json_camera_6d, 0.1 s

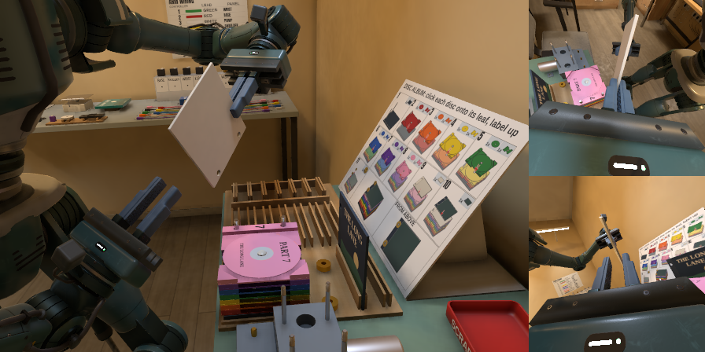R -140 22 545, 57 -75 35, 81 42 -41, 20. L -51 -111 640, -38 81 -44, -87 -16 46, 3. Base. Camera 421, -5 -92 -39
{"right": {"position": [-0.140, 0.022, 0.545], "rotation": [-0.158, -0.515, -0.843, 0.808, 0.423, -0.410], "gripper": 0.020}, "left": {"position": [-0.051, -0.111, 0.640], "rotation": [-0.300, -0.561, -0.771, -0.874, -0.162, 0.458], "gripper": 0.003}, "base": [0.000, 0.000, 0.000]}

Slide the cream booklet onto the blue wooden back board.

{"right": {"position": [-0.145, 0.006, 0.542], "rotation": [-0.279, -0.607, -0.744, 0.852, 0.202, -0.484], "gripper": 0.020}, "left": {"position": [-0.067, -0.107, 0.642], "rotation": [-0.303, -0.617, -0.726, -0.856, -0.159, 0.493], "gripper": 0.000}, "base": [0.000, 0.000, 0.000]}
